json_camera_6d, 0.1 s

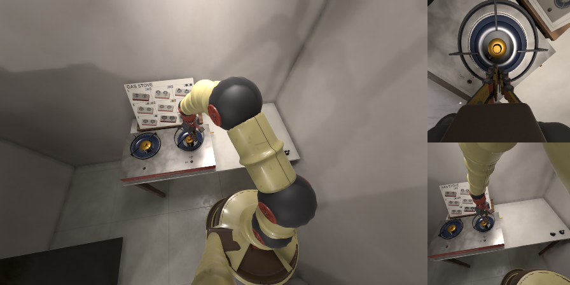R -124 -32 911, 0 48 88, 60 -70 38, 3. Base. Camera 956, 0 -48 -88
{"arm": {"position": [-0.124, -0.032, 0.911], "rotation": [-0.799, -0.528, 0.288, 0.602, -0.701, 0.382], "gripper": 0.003}, "base": [0.000, 0.000, 0.000]}

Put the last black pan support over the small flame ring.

{"arm": {"position": [-0.126, -0.023, 0.924], "rotation": [-0.799, -0.530, 0.285, 0.602, -0.701, 0.383], "gripper": 0.000}, "base": [0.000, 0.000, 0.000]}
